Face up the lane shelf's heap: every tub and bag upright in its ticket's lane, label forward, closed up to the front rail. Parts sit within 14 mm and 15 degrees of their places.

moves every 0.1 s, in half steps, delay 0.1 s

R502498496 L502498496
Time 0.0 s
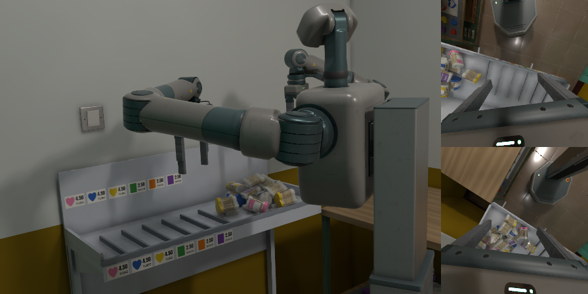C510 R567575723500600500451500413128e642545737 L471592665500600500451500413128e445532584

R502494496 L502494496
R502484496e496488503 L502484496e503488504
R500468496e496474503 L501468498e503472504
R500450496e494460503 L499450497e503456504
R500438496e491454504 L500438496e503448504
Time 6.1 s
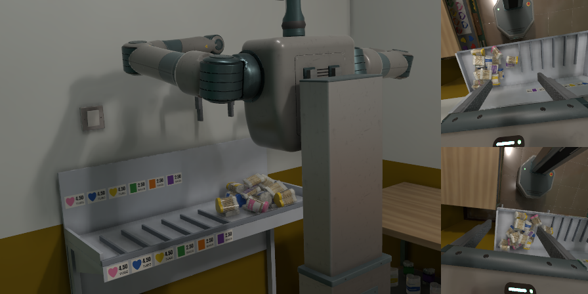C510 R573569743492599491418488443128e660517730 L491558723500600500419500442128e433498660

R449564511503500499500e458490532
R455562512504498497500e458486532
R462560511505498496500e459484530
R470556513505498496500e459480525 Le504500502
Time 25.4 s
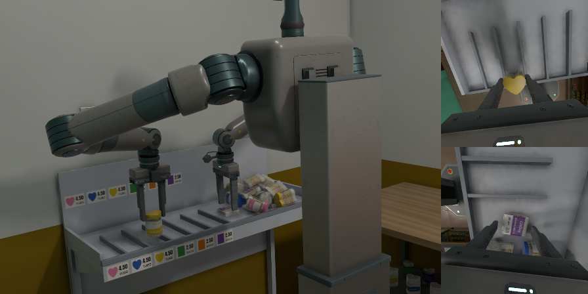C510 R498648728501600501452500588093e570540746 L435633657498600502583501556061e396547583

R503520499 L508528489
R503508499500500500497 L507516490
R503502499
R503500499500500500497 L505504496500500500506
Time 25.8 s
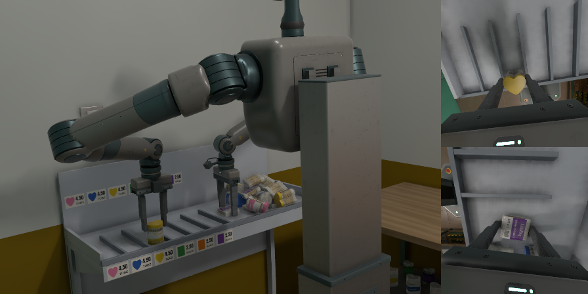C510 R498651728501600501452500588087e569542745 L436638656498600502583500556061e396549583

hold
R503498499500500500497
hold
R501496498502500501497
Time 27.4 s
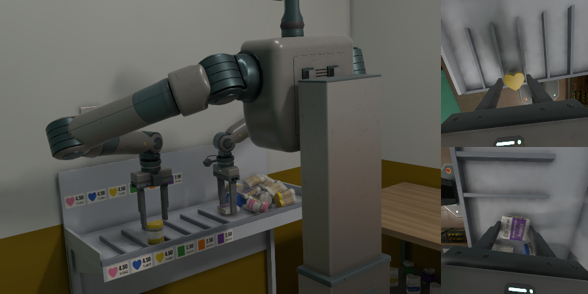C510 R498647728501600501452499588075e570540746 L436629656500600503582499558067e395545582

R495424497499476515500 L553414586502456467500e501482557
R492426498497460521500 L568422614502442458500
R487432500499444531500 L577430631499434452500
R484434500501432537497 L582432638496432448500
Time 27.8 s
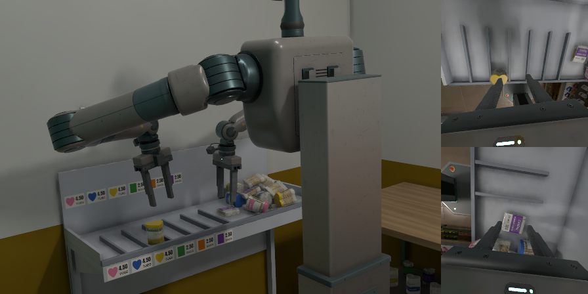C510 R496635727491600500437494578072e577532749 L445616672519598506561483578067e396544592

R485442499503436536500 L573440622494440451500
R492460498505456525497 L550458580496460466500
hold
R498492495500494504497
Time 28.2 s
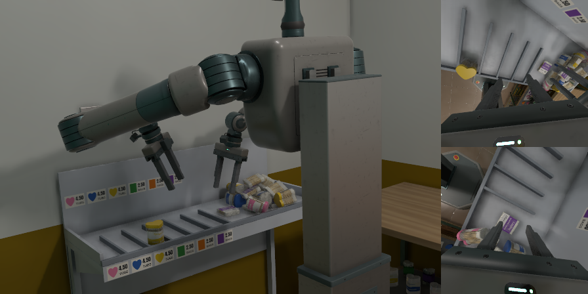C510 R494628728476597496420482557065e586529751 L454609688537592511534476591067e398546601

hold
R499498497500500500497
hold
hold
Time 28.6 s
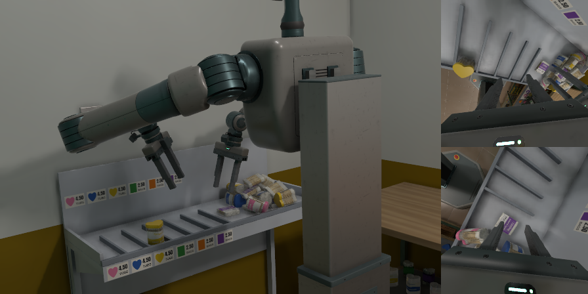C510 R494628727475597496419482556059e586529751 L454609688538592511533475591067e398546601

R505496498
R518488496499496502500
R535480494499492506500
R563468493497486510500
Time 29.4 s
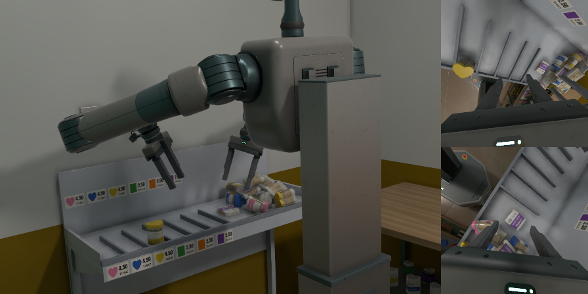C510 R511622726467594490415475546096e610526750 L454609688538592511533475591067e398546601

R620502485497474519500
R601512486498478517500
R579514488498482512500
R550512491498488508500
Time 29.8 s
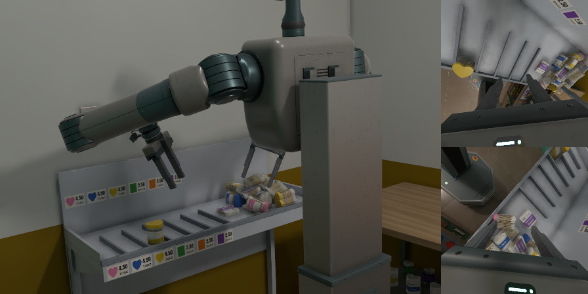C510 R528623724460590484412467535096e632525745 L455608688538592511533475591067e398546601

hold
hold
hold
hold
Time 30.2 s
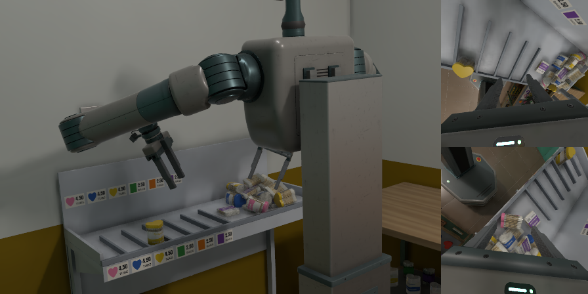C510 R531624724459589482412466532096e635525744 L454609688538592511533475591067e398546601

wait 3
R499498497
hold
hold
R499514497503500499500
R500532496504500500500
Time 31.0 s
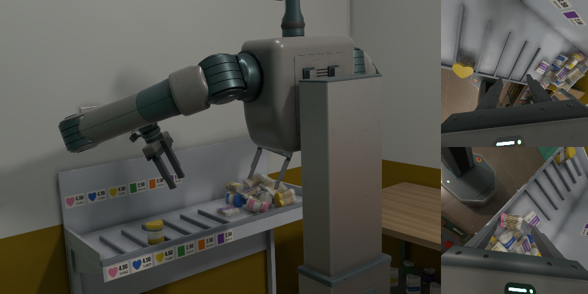C510 R531624724459589482412466533096e635525744 L454609688538592511533475591067e398546601

R493556492
R487570491504500500500
R479570489
R477562488
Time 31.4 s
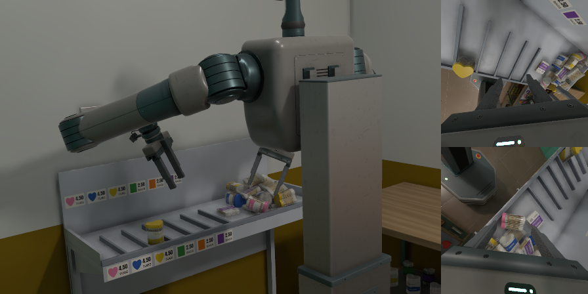C510 R530633723459590484412465532096e631532744 L454609688538592511533475591067e398546601

R479546489e459530508
R484534491500500500497
hold
R496508495500500500497
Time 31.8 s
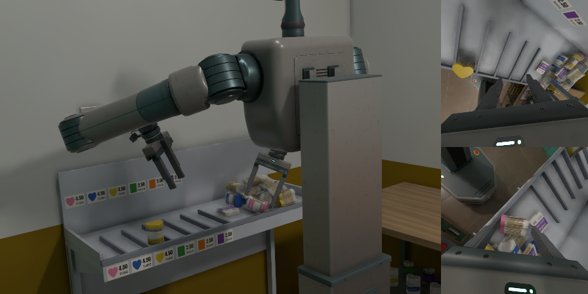C510 R527641722459590484412465532093e626536745 L454609688538592511533475591067e398546601

hold
R501500498500500500497
hold
R501498498500500500497
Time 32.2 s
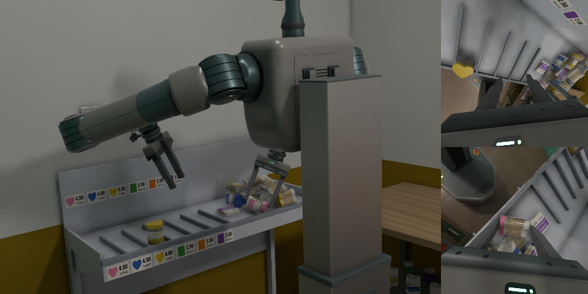C510 R526641722459590484412465532088e625536745 L454609688538592511533475591067e398546601

hold
R500498496502500501497
hold
R502498496500500500497
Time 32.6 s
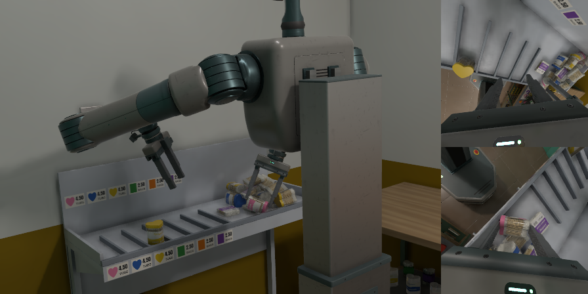C510 R526641722459590484412465531082e626536745 L454609688538592511533475591067e398546601

R501498498
R501498498500500500497
hold
R501498498500500500497 L503498499
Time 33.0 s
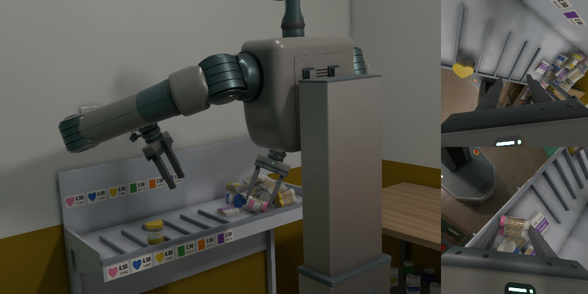C510 R526641722459590484412465531078e626536745 L454609688538592511533475591067e398546601

R501496498 L507494504508510502500
R503490499 L513490509517522502500
R504474500 L522484519531538506500
R507458499500502500500 L530480525542552507500
R504438502496506498500 L536476531551562512500
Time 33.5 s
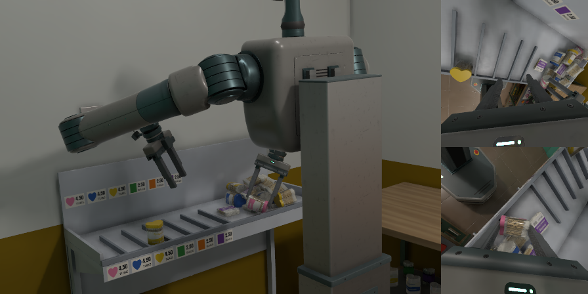C510 R527639722459590484412465532078e627534745 L457607690538591516545467583067e398547601

R497428501490514497500 L537474532556568514500
R481428506479530493500 L538474534557568517500
R465436506467546489500e477470513 L538474534557568520500
R449446506456560485500 L537474536558568523500
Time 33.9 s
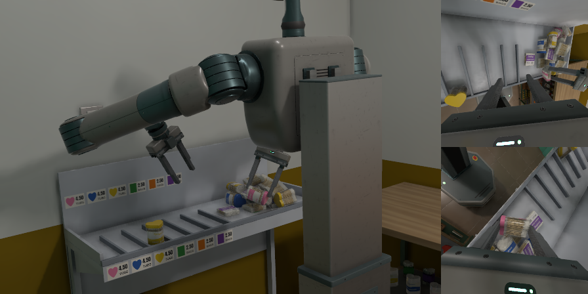C510 R526629723459590482415470542078e628529746 L462603696539588528573452548067e399548600

R441450509450568482500 L537472536557566524500
R437454507447572480500 L538472534558564527500
R437454507446572478500 L541470534559564530500
R437454507447572476500 L541472534560562532500e503502506
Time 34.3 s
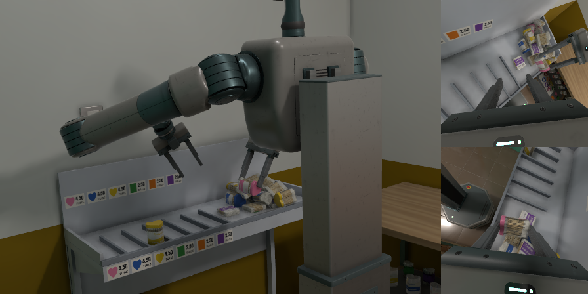C510 R517621724460588473435494576078e621528748 L468599702539582541590456503067e399550600

R437454507448570474500 L539472533559560534514
R436456509447570471500 L538472534557558538500
R436456509448570470500e434492512 L536472533558556540500
R434456508447568467500e430488512 L538470534558554543500
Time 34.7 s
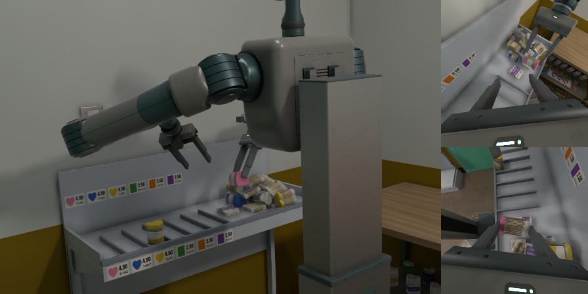C510 R507614726461584463471527592078e612527750 L474595708540575553590480461081e400550602

R436454509448568465500 L536472531556552544500
R437454507449566463500 L532474524548544537500
R442456507451562464500 L526478519538534530500
R447462505458554468500 L517486511524520518500
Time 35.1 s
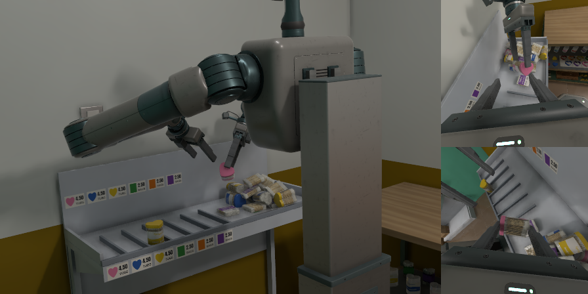C510 R496608728461580454513554583078e601524751 L480591713540567563576515437081e401550604

R459470505466542475500
R474480502479526484500 L504496500
hold
hold
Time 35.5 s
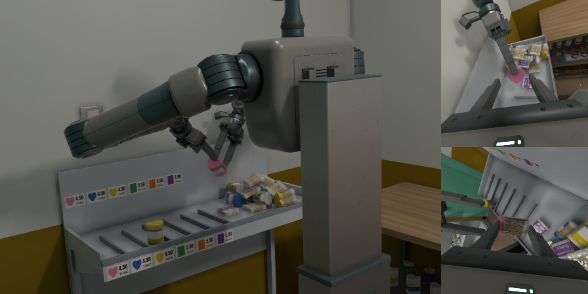C510 R490603729461577449539564566078e596523752 L481590714540564566571524434081e401551604

hold
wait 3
L499500497
hold
hold
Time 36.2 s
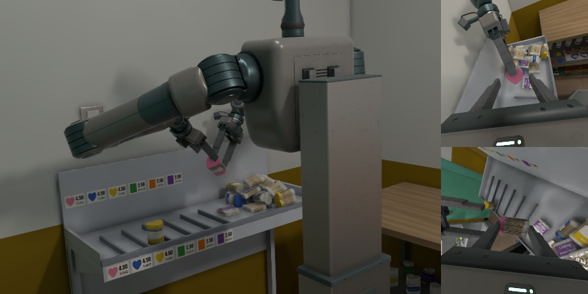C510 R489603729461576448539564566078e596523752 L481590714540564566571524434081e401551604

hold
L509510509503504504500
L515520522505508507492
L525532534504508509500
L528538540505506507500e524518545
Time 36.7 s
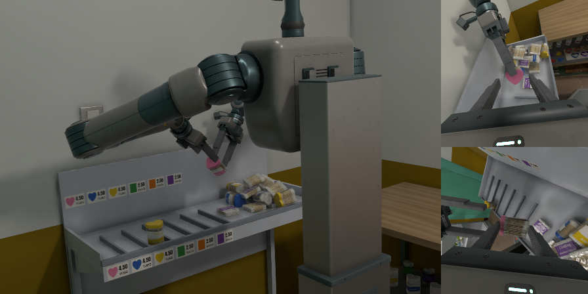C510 R489603728461576449539564566078e596523752 L482592716540564566569527432073e402552607

L530538541e525520546
L526536537e524518540
L520530529e523520533
L518522521e520518527
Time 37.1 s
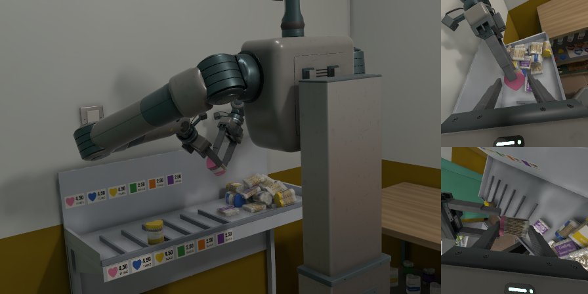C510 R490603729461576448539564566078e596523752 L486598723540564566567529431073e406556613

L511514513e514512517
L506506506500502500486e508506511
Le503500506
hold
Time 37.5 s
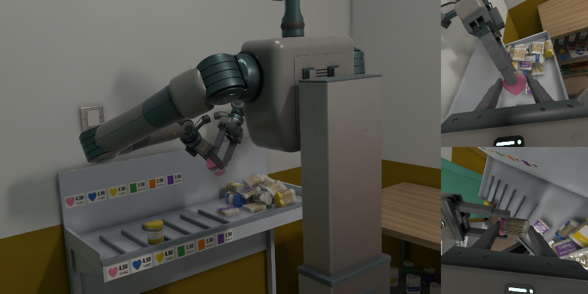C510 R490603729461576449539564566078e596523752 L488601726540564566566529431061e408557615

hold
R502496496500500500516
hold
hold
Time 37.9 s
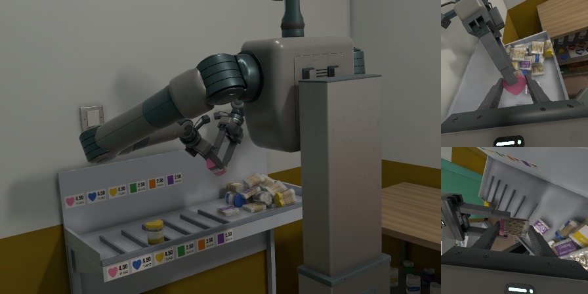C510 R490603729461576449540564566092e596523752 L488601726540564565566529431061e408557615

hold
R501496498
R509482509
R520464522
R537446541506496501500
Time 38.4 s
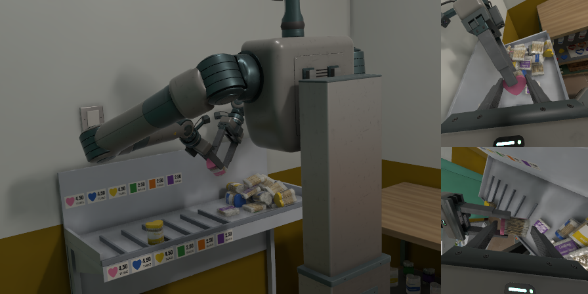C510 R490602729461576448540564566094e597522752 L488601726540564565566529431061e408557615

R555442555514490503500 L498498495500498500500
R569464562530478507500e548458499 L487500482494494499500
R579494564546464511497e555464496 L468504462487486495500
R586524560560454512500 L441508436475478491500
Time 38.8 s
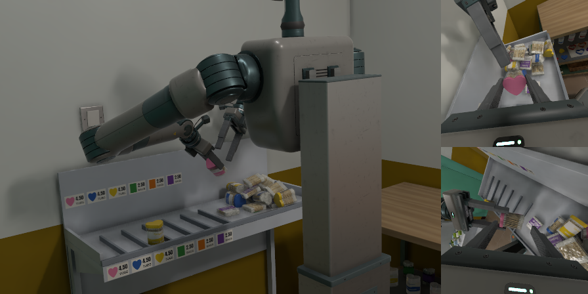C510 R498595738462580453533559574093e606516752 L487601725540565565567528431061e407557614

R587540558567446511497 L415512413466470488500e464468433
R588548559569442508500 L400514395458464484500e458458418
R588550559568438505496 L393516387456460485500e458454414
R588550559568438501500 L390516383456456485500e462458411
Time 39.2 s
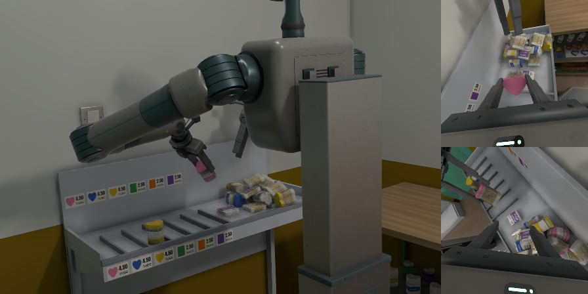C510 R512601749467591474505529596084e616513750 L474603711534574558579511440061e401552601

R585548557565440497500 L390518383455454487500e466460411
R575540550556448494500 L389518383456452490500e472460414
R559530539542458493500 L390516381456452490500e476460414
R538518523526474494500 L390516381456452492500e480460416
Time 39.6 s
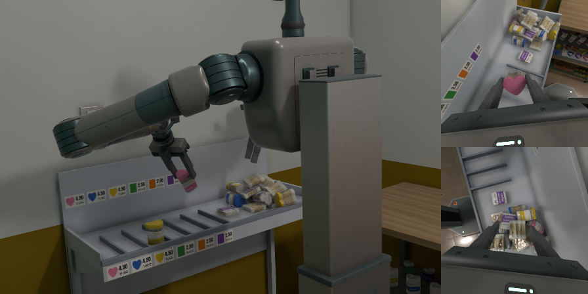C510 R526609758473596497473495596084e623512748 L457606693527584547592492462061e395546586

L390516381458450493500e483460418
R506502501505496498500 L389516383461448497500
L389514383462446500500
R501498498 L389514383462446502500
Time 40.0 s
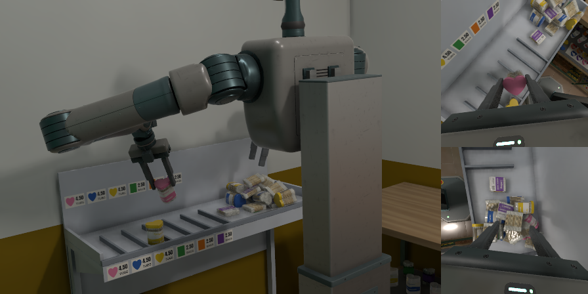C510 R529611760475597503465488593084e624512748 L439609674519593533598483492061e393540572

L390512381464446503500
L390514381466446504500
L390514381467446507500e501466439
L390514383467446510500e502468442
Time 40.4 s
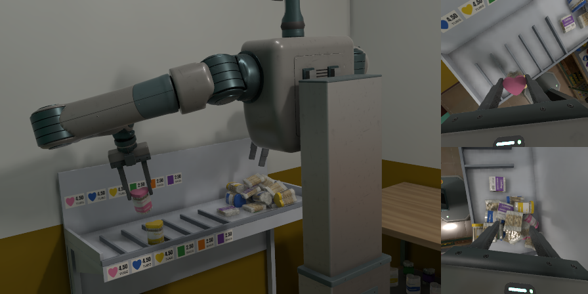C510 R529610760475597503465488593084e624512748 L421612656510598519596486524061e393535560

L395512388469446511500
L412508402474454511500
L430506423479464509500
L459502450487478507500
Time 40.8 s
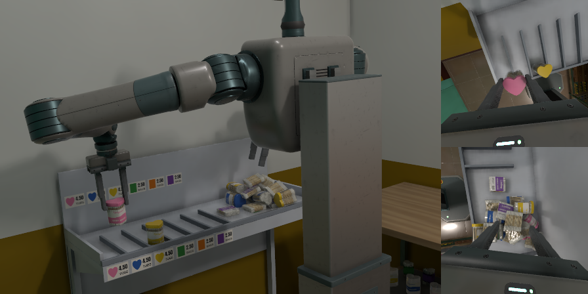C510 R529610760475597503465488593084e624512748 L405614638502600504585496552061e394531552

L478500474494488503500
hold
hold
hold
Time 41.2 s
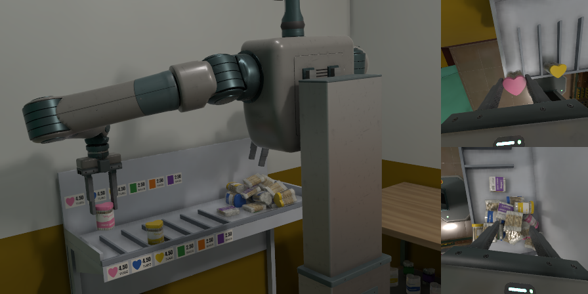C510 R529610760475597503465488593084e624512748 L400614634500600500581500558061e394530550

hold
hold
R503498499 L504498500
hold
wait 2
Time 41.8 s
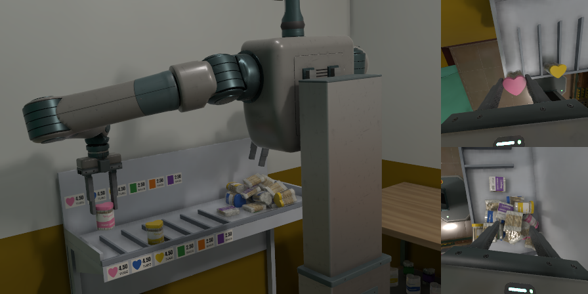C510 R529610760475597503465488593084e624512748 L401614634500600500581500558061e394530551

L503496499
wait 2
R496510495503502486500 L504518497500502500500
R490522493508504473500 L504542497499502502500
R483542493513506459500 L505576496499504502500
R482560495514506458500 L502596496
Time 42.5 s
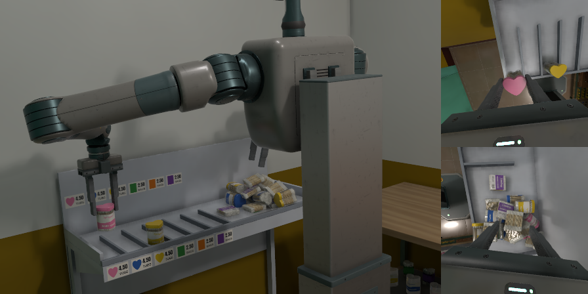C510 R528612760483598505465489593084e615512750 L401618634500600500582500558061e394533552

R488574500511506467500 L501598494
R496578503 L504588493
R503566504 L507566492
R507548504501500498497 L512546491
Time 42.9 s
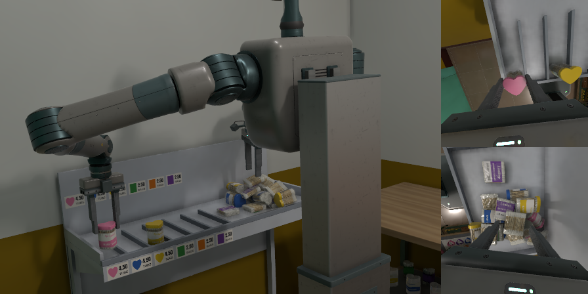C510 R525624760500599511466490594084e601517752 L401634634500600499582501557061e395539554

R505526503 L510526490
R502512501500500500497 L510516490
R500502500500500500497
R500500500500500500497 L502502496500500500506
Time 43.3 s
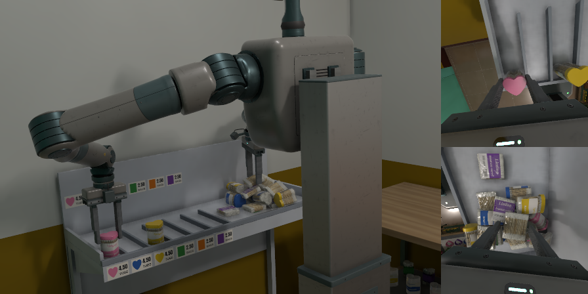C510 R526629761501599511466490594078e599519752 L402639632499600500582501557061e396540553

R501498498502500501497
R503498499502500501497
R504498497500500500497
R503498499500500500497
